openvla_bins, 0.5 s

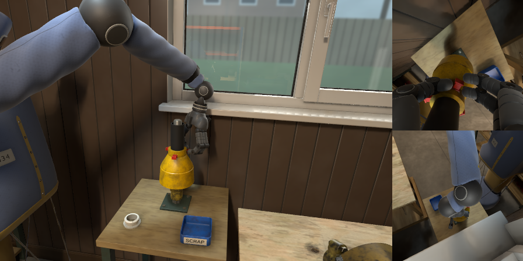R -31 89 1005, -24 95 22, 69 32 -65, 19, tips 0 -21 158, 15 20 160, -15 20 160. Base. Camera 1340, 4 -95 -31

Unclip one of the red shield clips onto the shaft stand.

127 131 129 128 128 128 18 128 128 128 128 122 128 128 127 127 128 128 128
